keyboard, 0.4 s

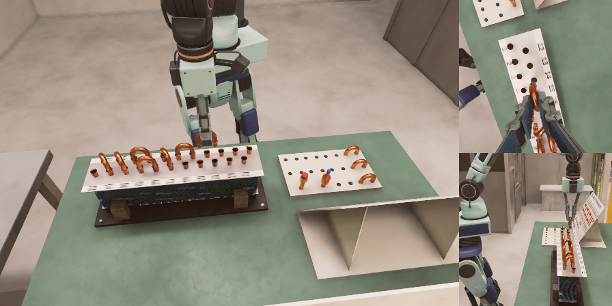R -60 418 465, 1 100 1, 10 1 -99, 12. Base. Camera 713, -1 73 68, 100 1 0

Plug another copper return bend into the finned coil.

> a35 f33 s5 x3
